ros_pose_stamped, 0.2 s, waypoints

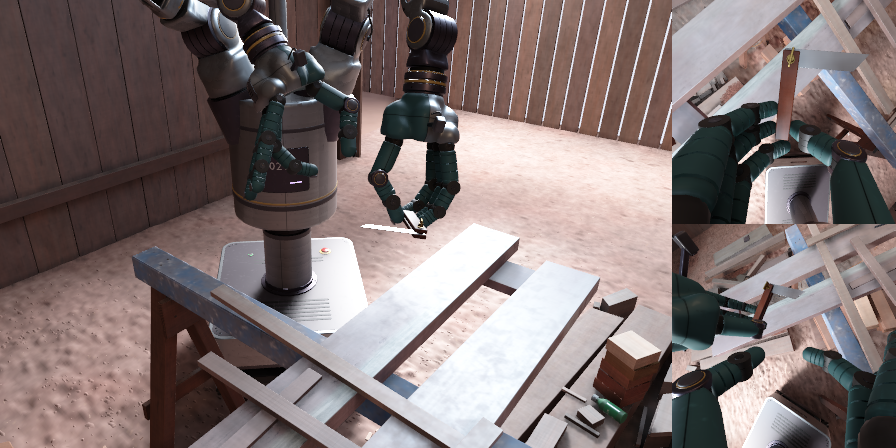R 708 90 1010, 41 45 -79, 44 -86 -26, 62, tips 0 -47 223, 37 164 207, 0 44 225, -37 163 207. L 745 246 906, 31 -14 -94, 3 -99 16, 18, tips 0 22 231, 37 -21 234, 0 -24 234, -37 0 229. Camera 1734 4 1393, -89 9 -45, 10 100 0
right_pose: {position: {x: 0.7076, y: 0.0895, z: 1.0103}, orientation: {x: -0.928, y: -0.185, z: -0.260, w: 0.192}}
right_gripper: {position: 0.0624}
right_thumb: {thumb_x: 0.0000, thumb_y: -0.0468, thumb_z: 0.2225}
right_index: {index_x: 0.0368, index_y: 0.1640, index_z: 0.2069}
right_middle: {middle_x: 0.0000, middle_y: 0.0439, middle_z: 0.2251}
right_ring: {ring_x: -0.0368, ring_y: 0.1635, ring_z: 0.2074}
left_pose: {position: {x: 0.7449, y: 0.2461, z: 0.9059}, orientation: {x: 0.985, y: 0.026, z: 0.156, w: 0.075}}
left_gripper: {position: 0.0176}
left_thumb: {thumb_x: 0.0000, thumb_y: 0.0221, thumb_z: 0.2313}
left_index: {index_x: 0.0368, index_y: -0.0207, index_z: 0.2336}
left_middle: {middle_x: 0.0000, middle_y: -0.0238, middle_z: 0.2344}
left_ring: {ring_x: -0.0368, ring_y: 0.0002, ring_z: 0.2289}

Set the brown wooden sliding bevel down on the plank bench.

right_pose: {position: {x: 0.6908, y: 0.0909, z: 0.9863}, orientation: {x: -0.924, y: -0.176, z: -0.299, w: 0.162}}
right_gripper: {position: 0.0628}
right_thumb: {thumb_x: 0.0000, thumb_y: -0.0469, thumb_z: 0.2225}
right_index: {index_x: 0.0369, index_y: 0.1636, index_z: 0.2070}
right_middle: {middle_x: 0.0000, middle_y: 0.0434, middle_z: 0.2245}
right_ring: {ring_x: -0.0369, ring_y: 0.1642, ring_z: 0.2069}
left_pose: {position: {x: 0.7452, y: 0.2429, z: 0.8971}, orientation: {x: 0.989, y: 0.060, z: 0.127, w: 0.039}}
left_gripper: {position: 0.0024}
left_thumb: {thumb_x: 0.0000, thumb_y: 0.0040, thumb_z: 0.2244}
left_index: {index_x: 0.0369, index_y: -0.0090, index_z: 0.2287}
left_middle: {middle_x: 0.0000, middle_y: -0.0027, middle_z: 0.2260}
left_ring: {ring_x: -0.0369, ring_y: 0.0006, ring_z: 0.2288}
